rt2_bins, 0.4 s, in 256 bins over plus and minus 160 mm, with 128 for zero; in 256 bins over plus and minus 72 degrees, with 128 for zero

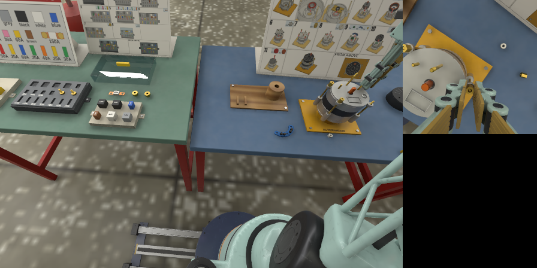R 610 -379 976, 0 0 -100, 42 -91 0, 13. Base. Camera 49 214 1443, 53 3 -85, 7 -100 0

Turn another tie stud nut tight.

0 128 128 128 128 128 128 215 128 128 128
